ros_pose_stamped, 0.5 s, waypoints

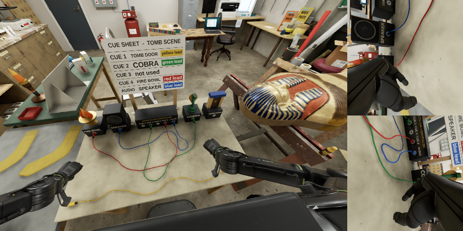R 369 -252 79, 25 -41 -88, 86 52 1, 15, tips 13 20 104, 13 59 105, 5 37 62, -9 34 55, -18 33 50. L 349 433 79, 17 52 -84, -88 47 12, 14, tips 13 -21 105, 13 -59 105, 5 -36 62, -8 -34 55, -18 -33 50. Base. Camera 128 -11 682, 64 -10 -76, -15 -99 0
right_pose: {position: {x: 0.3685, y: -0.2519, z: 0.0794}, orientation: {x: 0.477, y: 0.844, z: -0.118, w: 0.215}}
right_gripper: {position: 0.0150}
right_thumb: {thumb_x: 0.0130, thumb_y: 0.0204, thumb_z: 0.1043}
right_index: {index_x: 0.0126, index_y: 0.0589, index_z: 0.1053}
right_middle: {middle_x: 0.0051, middle_y: 0.0371, middle_z: 0.0616}
right_ring: {ring_x: -0.0086, ring_y: 0.0340, ring_z: 0.0554}
right_little: {little_x: -0.0176, little_y: 0.0332, little_z: 0.0501}
left_pose: {position: {x: 0.3492, y: 0.4329, z: 0.0786}, orientation: {x: -0.478, y: 0.830, z: 0.194, w: 0.211}}
left_gripper: {position: 0.0141}
left_thumb: {thumb_x: 0.0129, thumb_y: -0.0208, thumb_z: 0.1048}
left_index: {index_x: 0.0128, index_y: -0.0587, index_z: 0.1055}
left_middle: {middle_x: 0.0049, middle_y: -0.0363, middle_z: 0.0619}
left_ring: {ring_x: -0.0084, ring_y: -0.0339, ring_z: 0.0553}
left_little: {little_x: -0.0177, little_y: -0.0327, little_z: 0.0500}
base: {forward: 0.0000, left: 0.0000, turn_left: 0.000}

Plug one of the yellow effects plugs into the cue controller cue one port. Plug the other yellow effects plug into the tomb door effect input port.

right_pose: {position: {x: 0.2658, y: -0.3719, z: 0.0564}, orientation: {x: 0.679, y: 0.695, z: -0.165, w: 0.171}}
right_gripper: {position: 0.0149}
right_thumb: {thumb_x: 0.0126, thumb_y: 0.0203, thumb_z: 0.1041}
right_index: {index_x: 0.0131, index_y: 0.0587, index_z: 0.1052}
right_middle: {middle_x: 0.0051, middle_y: 0.0372, middle_z: 0.0619}
right_ring: {ring_x: -0.0087, ring_y: 0.0340, ring_z: 0.0545}
right_little: {little_x: -0.0178, little_y: 0.0332, little_z: 0.0499}
left_pose: {position: {x: 0.2376, y: 0.4338, z: 0.0584}, orientation: {x: -0.697, y: 0.674, z: 0.174, w: 0.171}}
left_gripper: {position: 0.0140}
left_thumb: {thumb_x: 0.0130, thumb_y: -0.0205, thumb_z: 0.1048}
left_index: {index_x: 0.0133, index_y: -0.0583, index_z: 0.1052}
left_middle: {middle_x: 0.0053, middle_y: -0.0363, middle_z: 0.0614}
left_ring: {ring_x: -0.0085, ring_y: -0.0334, ring_z: 0.0549}
left_little: {little_x: -0.0181, little_y: -0.0326, little_z: 0.0498}
base: {forward: 0.0001, left: 0.0000, turn_left: 0.000}
